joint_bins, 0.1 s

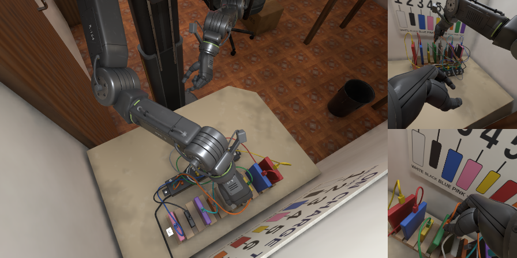R joints 44 23 -31 72 36 -63 31, 668 -178 198, 1 31 -95, 100 -9 -2, 1, tips 12 28 105, 13 47 106, 5 37 53, -9 36 47, -18 35 43. L joints 0 13 -50 128 12 -65 64, 313 -115 205, -20 -72 -66, -98 17 11, 12, tips 12 -22 105, 13 -57 105, 5 -36 62, -8 -34 56, -17 -33 50. Torso joints 935. Base. Camera 671 -340 759, -35 25 -90, 57 82 1

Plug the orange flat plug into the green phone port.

129 128 126 129 124 127 129 0 129 131 126 129 125 126 128 128 128 128 129 128 128 128 128 128 128 128 128 128 128 128 39 128 128 128 128 128 128 128 128 128 128 128 128 128 128 128 128 128 128 128
